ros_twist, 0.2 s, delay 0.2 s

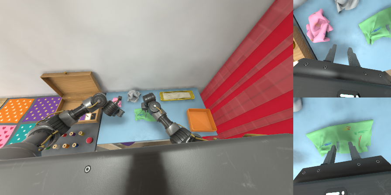R 478 -53 72, 5 0 -100, -1 -100 0, 39. L 470 178 125, 34 -3 -94, -61 -77 -20, 36. Base. Head -5 57. Camera 120 -6 838, 54 -5 -84, -9 -100 0

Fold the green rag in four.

right_twist: {linear: {x: 0.003, y: 0.000, z: -0.002}, angular: {x: 0.00, y: 0.00, z: 0.00}}
right_gripper: {position: 0.039}
left_twist: {linear: {x: 0.000, y: 0.000, z: 0.000}, angular: {x: 0.00, y: 0.00, z: 0.00}}
left_gripper: {position: 0.039}
cmd_vel: {linear: {x: 0.000, y: 0.000}, angular: {z: 0.00}}
head: {pan: 0.00, tilt: 0.00}
